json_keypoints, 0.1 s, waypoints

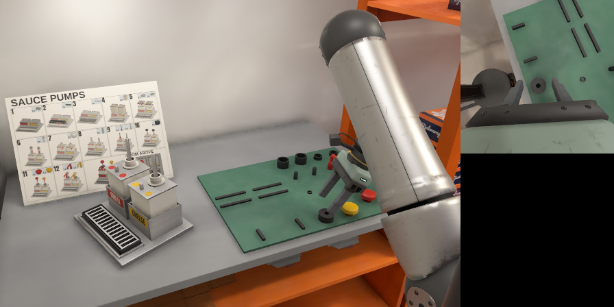R 497 -151 867, 13 49 -86, 96 -26 0, 59. Camera -176 382 1458, 81 -32 -48, -37 -93 -1
{"arm": {"points": [481.5, -209.1, 970.8, 459.0, -140.2, 867.3, 535.6, -161.2, 867.1]}}

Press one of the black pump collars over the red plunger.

{"arm": {"points": [480.8, -211.3, 965.8, 458.3, -142.6, 862.2, 534.9, -163.7, 862.0]}}
